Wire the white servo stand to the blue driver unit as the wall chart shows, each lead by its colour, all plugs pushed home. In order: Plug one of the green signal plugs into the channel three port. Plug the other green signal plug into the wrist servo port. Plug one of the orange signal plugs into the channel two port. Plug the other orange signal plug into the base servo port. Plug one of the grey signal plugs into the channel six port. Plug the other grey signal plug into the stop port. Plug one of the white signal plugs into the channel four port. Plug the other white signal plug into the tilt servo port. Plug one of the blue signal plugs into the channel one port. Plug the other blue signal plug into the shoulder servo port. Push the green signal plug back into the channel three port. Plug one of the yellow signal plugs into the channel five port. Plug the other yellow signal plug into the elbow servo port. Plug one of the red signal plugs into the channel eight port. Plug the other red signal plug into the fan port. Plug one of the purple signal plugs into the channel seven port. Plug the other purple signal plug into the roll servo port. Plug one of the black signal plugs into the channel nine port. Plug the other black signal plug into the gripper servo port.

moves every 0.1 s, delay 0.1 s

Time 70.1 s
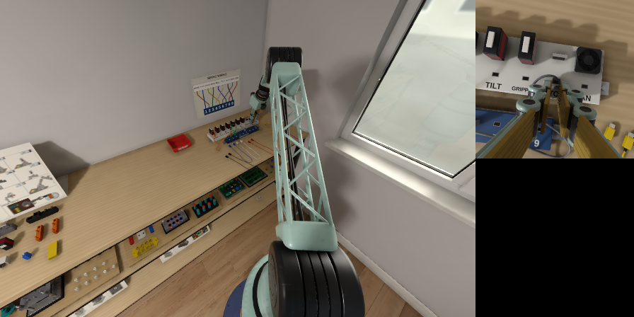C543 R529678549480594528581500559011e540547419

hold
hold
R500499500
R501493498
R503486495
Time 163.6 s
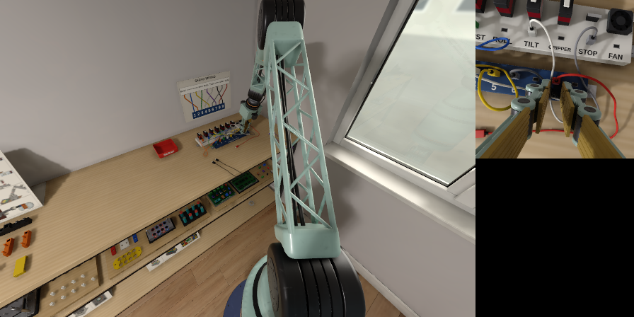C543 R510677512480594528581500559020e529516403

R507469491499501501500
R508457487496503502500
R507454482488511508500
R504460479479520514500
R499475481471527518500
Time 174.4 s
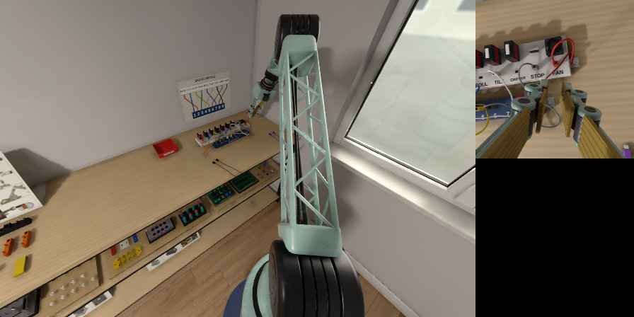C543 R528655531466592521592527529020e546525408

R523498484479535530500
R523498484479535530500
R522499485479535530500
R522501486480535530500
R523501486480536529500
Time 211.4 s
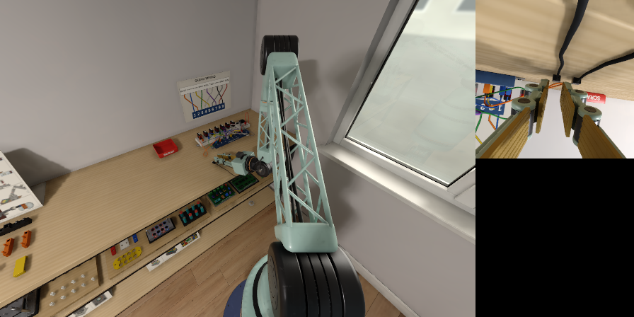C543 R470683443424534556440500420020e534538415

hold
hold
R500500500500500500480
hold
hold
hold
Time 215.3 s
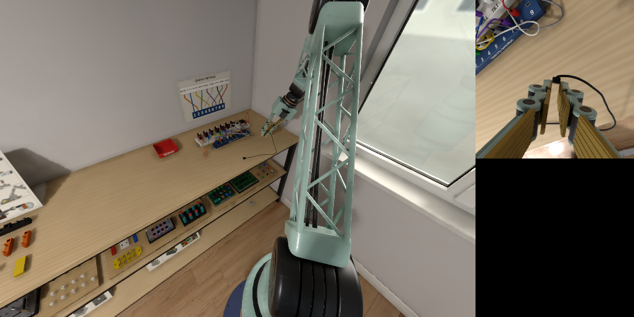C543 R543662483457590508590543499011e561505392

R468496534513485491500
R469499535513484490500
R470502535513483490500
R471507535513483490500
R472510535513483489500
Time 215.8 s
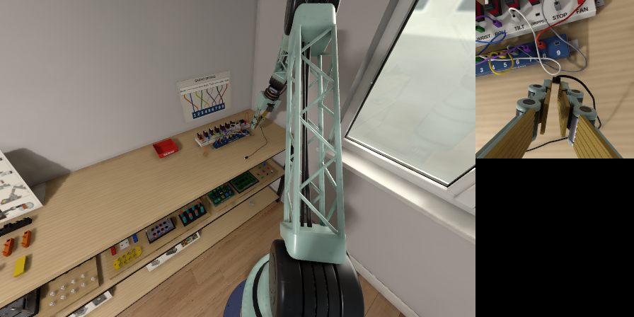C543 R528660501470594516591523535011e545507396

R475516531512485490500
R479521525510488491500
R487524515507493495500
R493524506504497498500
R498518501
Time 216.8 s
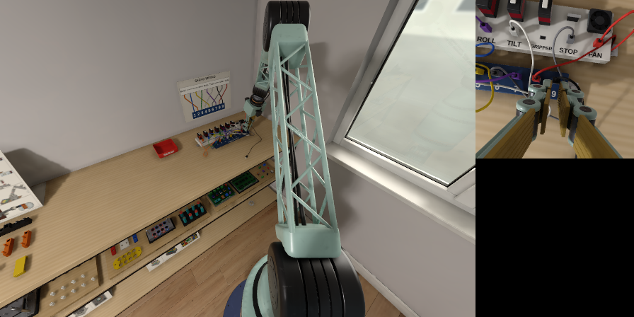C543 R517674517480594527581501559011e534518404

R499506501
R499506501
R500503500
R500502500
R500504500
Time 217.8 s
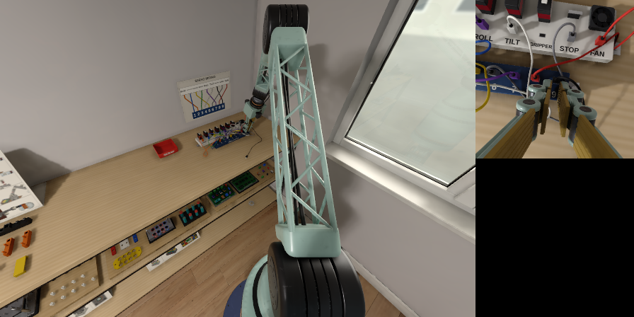C543 R517678517479594527581501559011e534519406

hold
hold
R500503500
R500501500499500500510
R500501500499500500509
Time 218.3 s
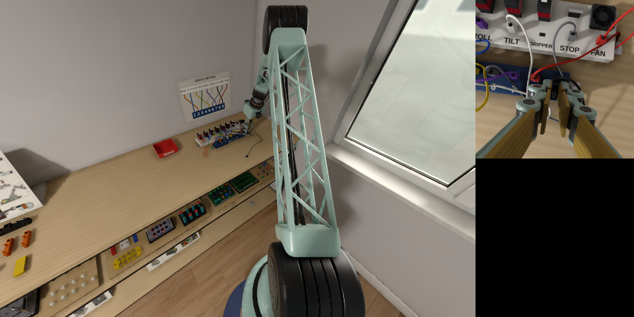C543 R517678517480594527581501559011e534520406

hold
hold
R500499499
R501494498
R503486496
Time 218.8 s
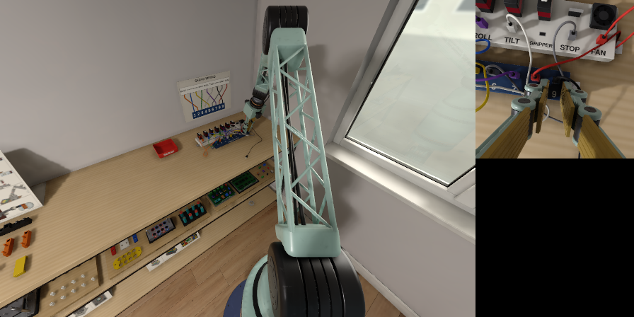C543 R517678516480594526581501559020e534520406

R506471492
R509459486497502501500
R510453477490507505500
R508458470481512509500
R504472466473516511500
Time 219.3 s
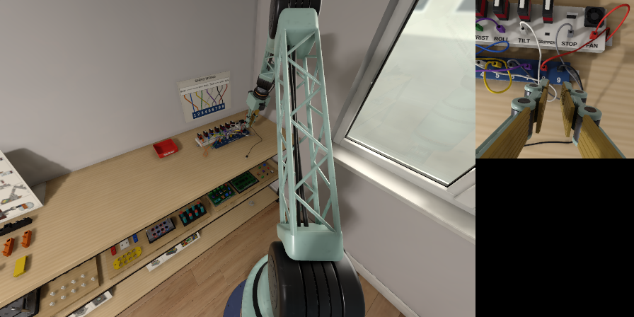C543 R521659509477595521585509552020e536509398

R501487464468519511500
R499498464464521511500
R498500462461521509500
R498502461458520507500
R498505459455520505500
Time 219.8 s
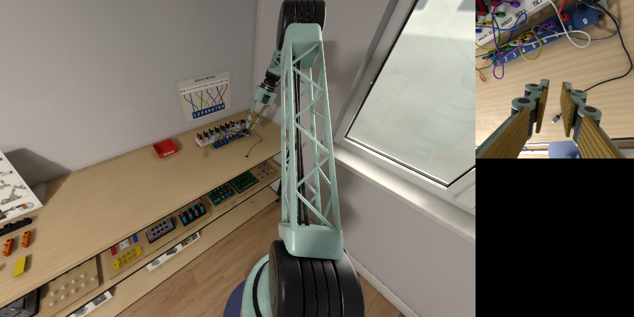C543 R521653489461589478592540501020e544517404

R498509459454518502500
R498515460455515500500
R498522461457512498500
R498531462460509497500
R497537466465505497500
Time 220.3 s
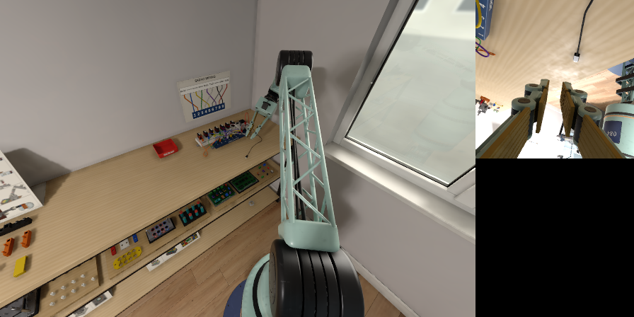C543 R520660468449557436584518449020e550550419

R497537477477502498500
R497532487488501500500
R497522493
R498515497
R499505499
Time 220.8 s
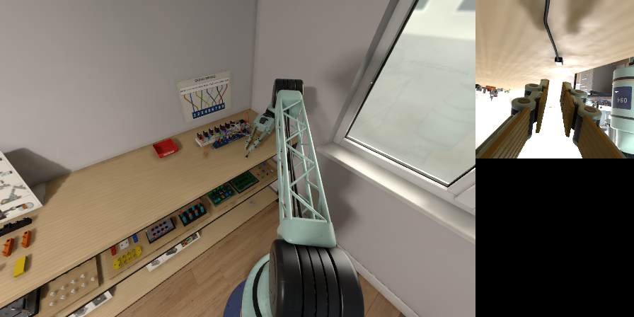C543 R518676459447538424582500443020e551576426

R500502499
hold
R500500500
R500501500
R499506498
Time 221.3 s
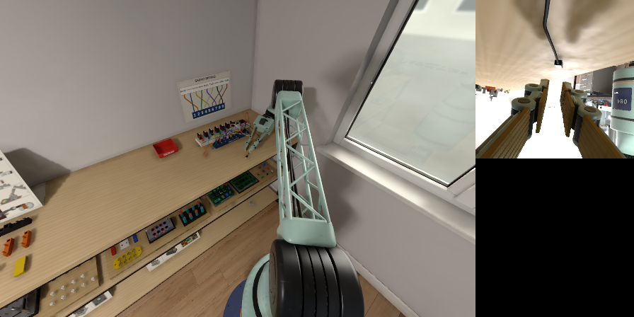C543 R518676459447539424582500443020e551577426

R497511496500499499500
R497514496
R497515496
R499512498
R500507500
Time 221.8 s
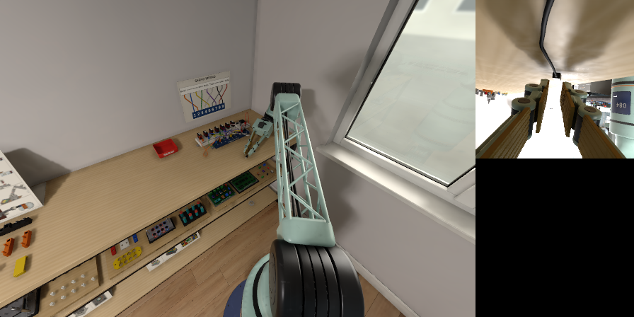C543 R517682457448539424583500444020e550580427

hold
R500501500
R500500500501500500480
R500500500
hold
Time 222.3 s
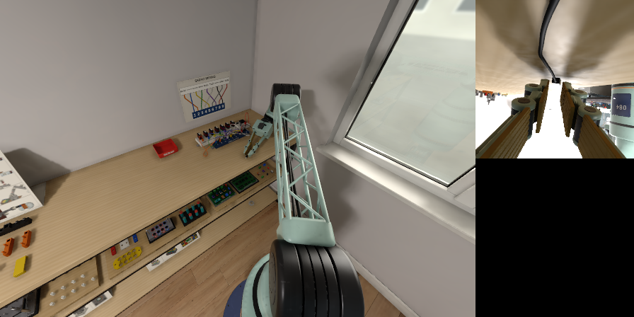C543 R517684457448539424583500444020e550581427

hold
hold
hold
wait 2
R500493500
R500484500
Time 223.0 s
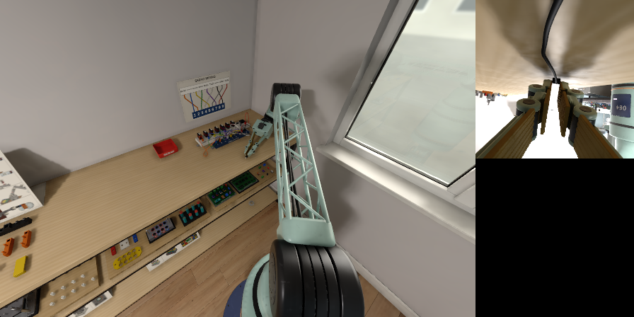C543 R517684457448539424583500444011e550581427

R500470502502500501500
R499460507506499502500
R495457521517497505500
R490461536528494508500
R488470548536491509500
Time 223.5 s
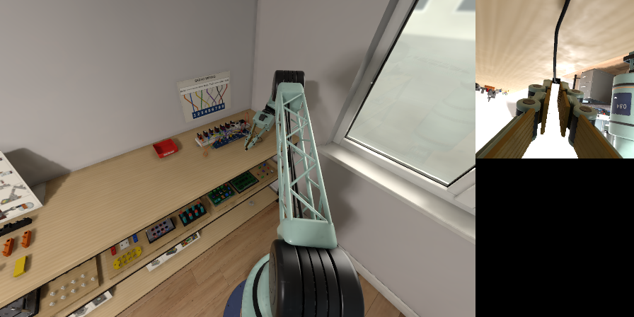C543 R516670459448543427583506444011e550565424

R486479554541489509500
R485488557543487508500
R485493558545485506500
R486499559546484503500
R487501559546483500500
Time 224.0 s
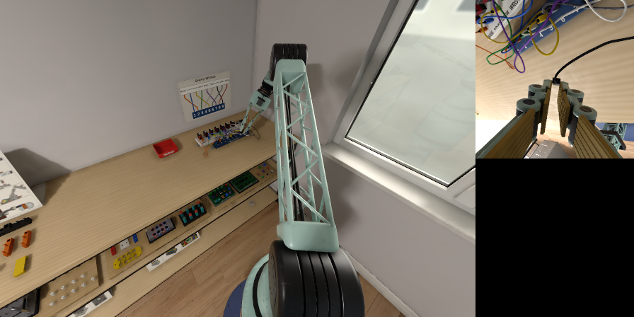C543 R509657489451577460586550490011e543542417

R486506559546481496500
R486510558544481492500
R487516553539484490500
R489521544532487491500
R493526528522492493500
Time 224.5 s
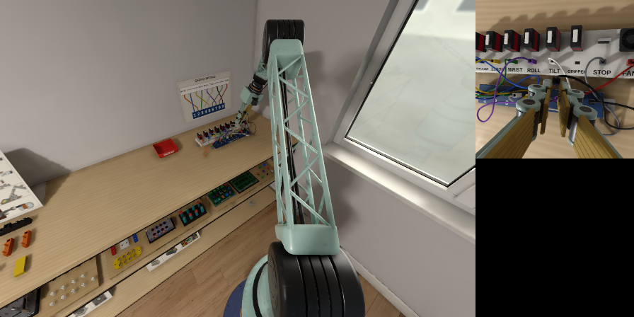C543 R502662520462592507579529554011e534527410

R497527513512497496500
R499522504
R500514500
R500507499
hold
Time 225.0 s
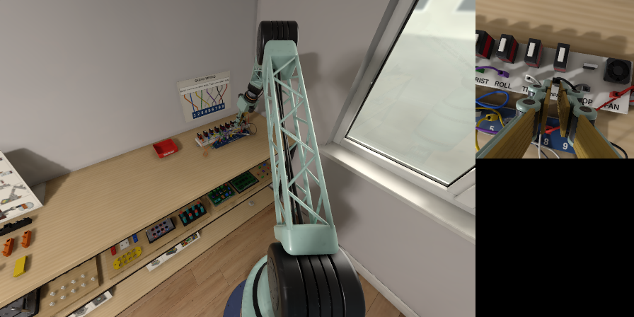C543 R500672528466591523576512564011e530529411

hold
hold
R500503500502501499500
R500505499503502497500
R500504499
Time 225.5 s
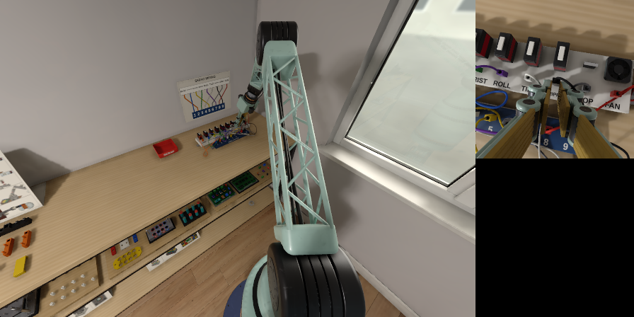C543 R500674527467591524576511564011e530529411

R500503500
R500503500
R500504500
R500505500
R500507500
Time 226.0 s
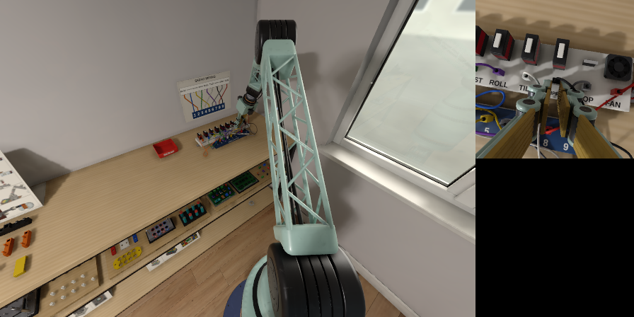C543 R500676527469591526577508563011e529528410

R499509500
R499511500
hold
hold
hold
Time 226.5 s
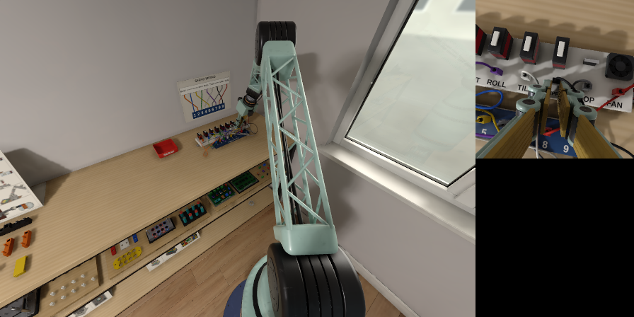C543 R500677527469591527577508563011e529529411

R500503500
R500501500499500500510
R500501500499500500509
hold
hold
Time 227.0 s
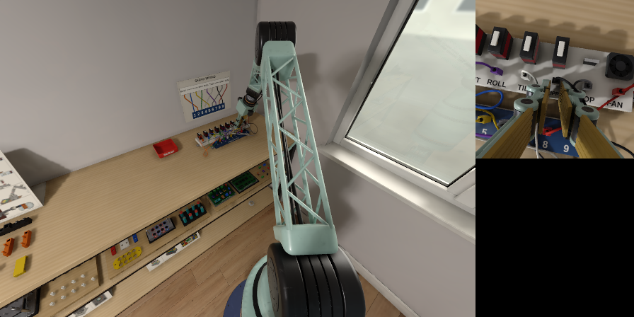C543 R500677527469591526577508563021e529529411

R500499499
R501494498
R504486496
R508473492
R511461489500500500530
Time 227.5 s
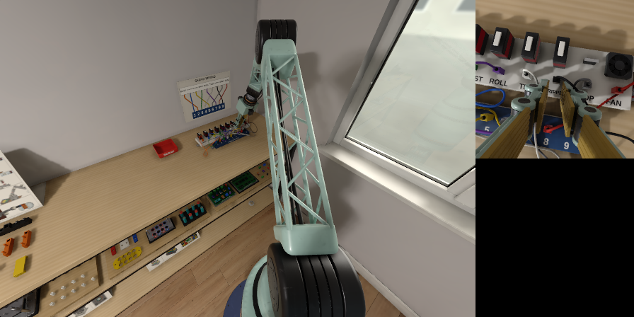C543 R500676527469591526578508563020e529527410

R508454485
R502454484
R492462484
R484471486
R483484490
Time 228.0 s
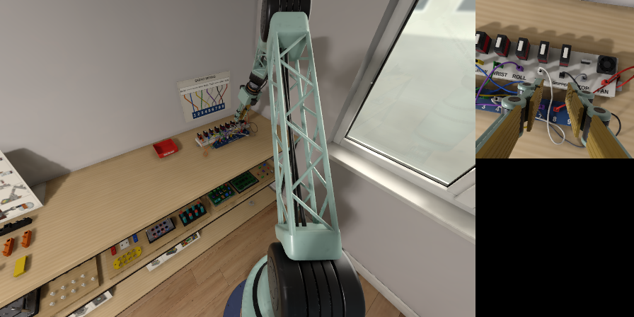C543 R502653519469591527578508562045e530509399

R487492494
R493498498
R497500499
hold
hold
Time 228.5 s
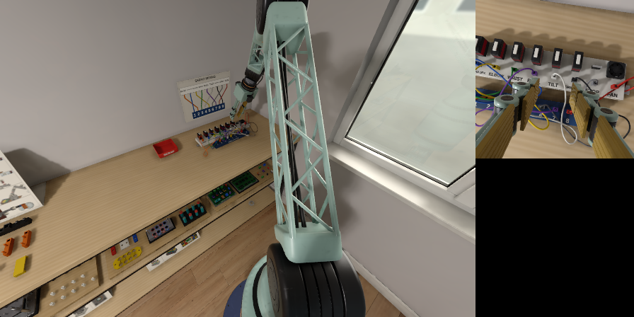C543 R497648516470592526578508563050e527505395

hold
hold
hold
hold
hold
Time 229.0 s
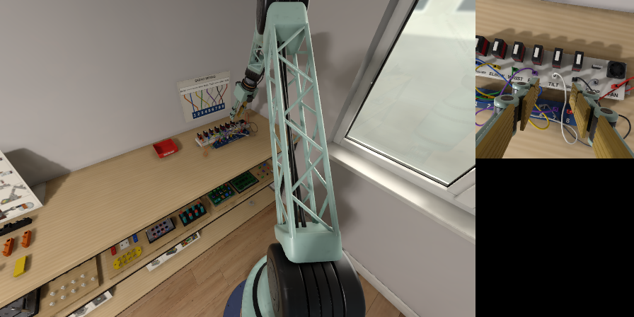C543 R497648516469591526578508563050e527506396

hold
hold
hold
hold
hold
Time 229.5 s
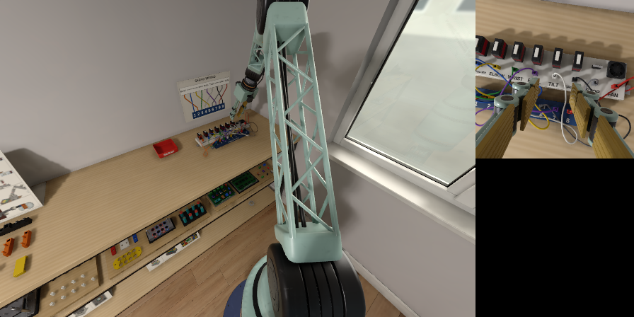C543 R497648516469591526578508563050e527506396

done
